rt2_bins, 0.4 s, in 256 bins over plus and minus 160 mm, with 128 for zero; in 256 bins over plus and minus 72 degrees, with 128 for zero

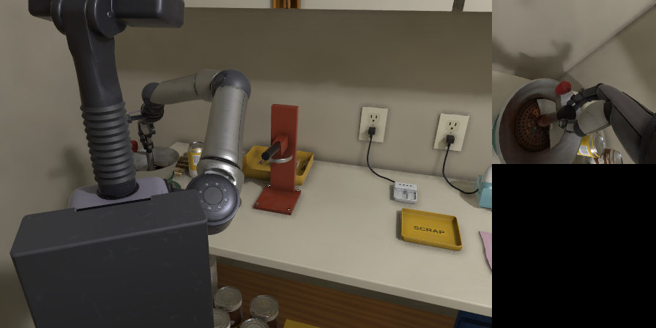R 609 -72 185, -1 -1 -100, 97 24 -1, 25, tips 12 21 104, 20 58 105, 5 58 105, -8 35 49. Base. Camera -572 -48 671, 86 -25 -44, -28 -96 -2

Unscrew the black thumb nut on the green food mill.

0 128 128 128 128 128 205 225 128 128 128 128 128 128 128 128 128 128 128 128 128 128 128
